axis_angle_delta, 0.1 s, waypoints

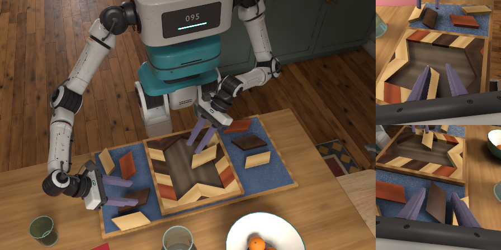R 471 -340 74, 0 74 -67, 100 0 0, 65. L 373 -76 89, 22 -61 -76, -95 -31 -2, 38. Base. Camera 1094 -352 1105, -62 22 -76, 34 94 -1

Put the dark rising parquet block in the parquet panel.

right position: 0.0 0.0 0.0; rotation: 0.60 0.15 -0.78 0.2
left position: 0.7 0.7 -0.2; rotation: 0.60 0.06 -0.80 5.9; gripper: 6.0
base: 0.0 0.0 0.1
